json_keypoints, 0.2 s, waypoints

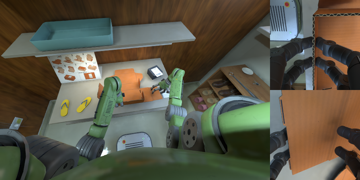R 485 -261 61, -2 50 -87, -3 87 50, 66, tips 18 -41 146, 18 41 146, -18 41 147, -18 -41 147. L 385 65 145, 0 -1 -100, 100 0 0, 0, tips 19 6 145, 18 -7 145, -18 -6 146, -18 6 146. Base. Camera 100 -11 789, 51 -7 -86, -14 -99 0
{"right": {"points": [486.9, -320.5, 165.4, 485.7, -298.0, 39.9, 483.4, -223.2, 83.0], "thumb": [18.2, -41.1, 146.4], "index": [18.4, 41.3, 146.4], "middle": [-18.4, 40.7, 146.6], "ring": [-18.4, -41.1, 146.9]}, "left": {"points": [384.6, 65.8, 264.6, 395.0, 65.1, 144.7, 375.0, 65.2, 144.6], "thumb": [18.5, 5.5, 144.8], "index": [18.4, -7.0, 145.0], "middle": [-18.4, -6.4, 145.8], "ring": [-18.4, 6.0, 146.4]}, "base": [0.0, 0.0, 0.000]}

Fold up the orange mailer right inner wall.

{"right": {"points": [486.8, -284.3, 185.9, 485.7, -262.7, 60.2, 483.6, -187.8, 102.7], "thumb": [18.2, -40.4, 147.0], "index": [18.4, 41.4, 146.4], "middle": [-18.4, 40.8, 146.7], "ring": [-18.4, -41.3, 146.9]}, "left": {"points": [385.2, 65.8, 194.6, 395.2, 65.2, 74.6, 374.9, 65.2, 74.7], "thumb": [18.4, -15.5, 131.7], "index": [18.4, 27.0, 122.1], "middle": [-18.4, 28.0, 123.0], "ring": [-18.4, -30.9, 119.9]}, "base": [0.2, 0.3, 0.001]}
